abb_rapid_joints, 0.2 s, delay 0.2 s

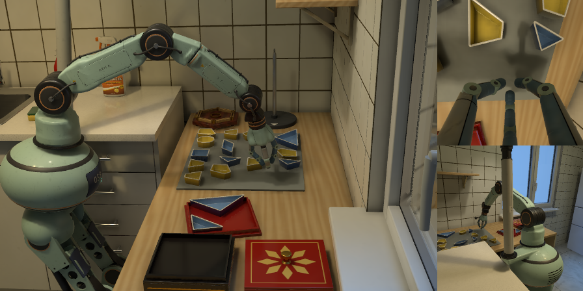R joints -5 53 71 12 37 18, 657 93 75, 20 15 -97, 92 -37 13, 18, tips 0 -17 146, 15 9 147, -14 8 147. Torso joints 294. Base. Camera 698 -1670 876, -11 92 -38, 99 10 -4
MoveAbsJ [-5.0,53.3,70.9,11.5,37.4,17.5], vmax, fine, tool0;
g_MoveTo 17.6;
Set_thumb [0.0,-17.0,146.3];
Set_index [14.9,8.7,146.8];
Set_middle [-14.1,7.8,146.6];
Set_torso [293.7];
Set_base [0.0,0.0,0.0];

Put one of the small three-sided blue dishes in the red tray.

MoveAbsJ [-11.2,64.6,49.1,6.2,45.1,33.6], vmax, fine, tool0;
g_MoveTo 18.0;
Set_thumb [0.0,-17.1,146.1];
Set_index [14.8,8.7,146.8];
Set_middle [-13.6,7.3,145.9];
Set_base [0.0,-0.1,0.0];
